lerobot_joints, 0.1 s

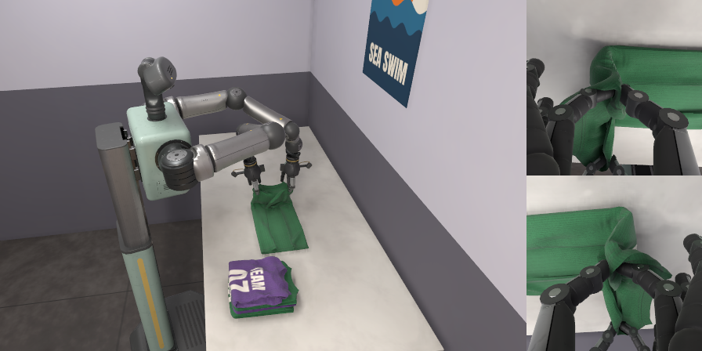R joints 96 -5 -111 95 -72 -5 114, 455 79 918, 16 -3 -99, 25 97 1, 1, tips 0 -10 143, 23 77 145, 0 8 145, -23 77 145. L joints 97 1 -122 63 -66 22 -131, 607 38 918, -5 1 -100, -25 -97 0, 1, tips 0 11 144, 23 -78 145, 0 -8 145, -23 -77 145. Torso joints 792. Base. Camera -75 -1279 1939, 32 78 -54, 92 -39 -1
{"right_j1.pos": 95.6, "right_j2.pos": -5.1, "right_j3.pos": -111.0, "right_j4.pos": 95.0, "right_j5.pos": -71.6, "right_j6.pos": -5.4, "right_j7.pos": 114.4, "right_grip.pos": 0, "right_thumb_x.pos": 0.0, "right_thumb_y.pos": -10.4, "right_thumb_z.pos": 143.4, "right_index_x.pos": 23.0, "right_index_y.pos": 77.2, "right_index_z.pos": 145.0, "right_middle_x.pos": 0.0, "right_middle_y.pos": 7.9, "right_middle_z.pos": 144.8, "right_ring_x.pos": -23.0, "right_ring_y.pos": 77.5, "right_ring_z.pos": 145.0, "left_j1.pos": 96.8, "left_j2.pos": 1.0, "left_j3.pos": -122.0, "left_j4.pos": 62.8, "left_j5.pos": -65.8, "left_j6.pos": 22.2, "left_j7.pos": -130.6, "left_grip.pos": 1, "left_thumb_x.pos": 0.0, "left_thumb_y.pos": 10.8, "left_thumb_z.pos": 143.8, "left_index_x.pos": 23.0, "left_index_y.pos": -77.6, "left_index_z.pos": 144.8, "left_middle_x.pos": 0.0, "left_middle_y.pos": -7.7, "left_middle_z.pos": 145.0, "left_ring_x.pos": -23.0, "left_ring_y.pos": -77.4, "left_ring_z.pos": 145.0, "t1.pos": 792.0, "forward.pos": 0.0, "left.pos": 0.0, "turn_left.pos": 0.0}

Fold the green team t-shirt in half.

{"right_j1.pos": 95.6, "right_j2.pos": -5.5, "right_j3.pos": -111.0, "right_j4.pos": 94.5, "right_j5.pos": -71.6, "right_j6.pos": -5.3, "right_j7.pos": 114.3, "right_grip.pos": 0, "right_thumb_x.pos": 0.0, "right_thumb_y.pos": -5.9, "right_thumb_z.pos": 141.7, "right_index_x.pos": 23.0, "right_index_y.pos": 77.2, "right_index_z.pos": 144.9, "right_middle_x.pos": 0.0, "right_middle_y.pos": -0.4, "right_middle_z.pos": 141.4, "right_ring_x.pos": -23.0, "right_ring_y.pos": 77.6, "right_ring_z.pos": 145.0, "left_j1.pos": 96.8, "left_j2.pos": 1.3, "left_j3.pos": -122.0, "left_j4.pos": 63.0, "left_j5.pos": -65.7, "left_j6.pos": 22.1, "left_j7.pos": -130.6, "left_grip.pos": 0, "left_thumb_x.pos": 0.0, "left_thumb_y.pos": 4.8, "left_thumb_z.pos": 141.4, "left_index_x.pos": 23.0, "left_index_y.pos": -77.7, "left_index_z.pos": 144.7, "left_middle_x.pos": 0.0, "left_middle_y.pos": 1.1, "left_middle_z.pos": 141.7, "left_ring_x.pos": -23.0, "left_ring_y.pos": -77.5, "left_ring_z.pos": 144.9, "t1.pos": 792.0, "forward.pos": -14.2, "left.pos": -54.3, "turn_left.pos": 0.0}
